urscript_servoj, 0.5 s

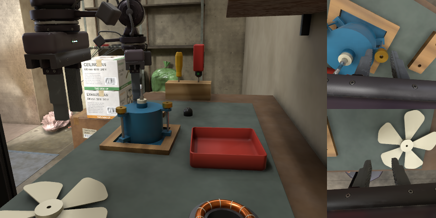R joints 81 55 -106 109 -69 -12 139, 411 -236 1014, 0 1 -100, 6 -100 -1, 37. L joints 88 17 -122 94 -57 -5 7, 426 61 968, 0 0 -100, -35 94 0, 33. Torso joints 931. Base. Camera 656 -604 1131, -22 93 -29, 98 22 -3
servoj([1.4180, 0.9585, -1.8428, 1.8998, -1.2116, -0.2089, 2.4283]) # right
rq_move(170) # right
servoj([1.5319, 0.2880, -2.1371, 1.6364, -0.9948, -0.0801, 0.1231]) # left
rq_move(178) # left
set_torso([0.931])
set_base([0.000, 0.000, 0.0000])

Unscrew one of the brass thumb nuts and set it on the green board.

servoj([1.4224, 0.9606, -1.8404, 1.9040, -1.2171, -0.2061, 2.4312]) # right
servoj([1.5775, 0.2646, -2.1919, 1.6509, -0.9515, -0.0446, -0.9393]) # left
set_torso([0.929])
set_base([0.000, 0.000, 0.0001])
